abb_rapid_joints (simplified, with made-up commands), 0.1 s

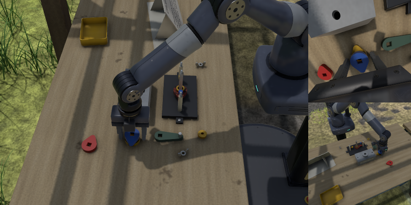R joints -28 66 53 0 60 -62, 589 286 28, 1 0 -100, -100 0 0, 62. Torso joints 564. Base. Camera 471 964 958, 5 -66 -75, -100 -6 -1
MoveAbsJ [-28.5,66.2,53.2,-0.4,60.4,-61.6], v10, fine, tool0;
g_MoveTo 62.1;
Set_torso [563.8];
Set_base [0.0,0.0,0.0];

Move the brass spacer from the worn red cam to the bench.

MoveAbsJ [-28.3,62.8,54.2,-0.4,62.8,-61.8], v200, fine, tool0;
Set_base [-0.1,0.0,0.0];
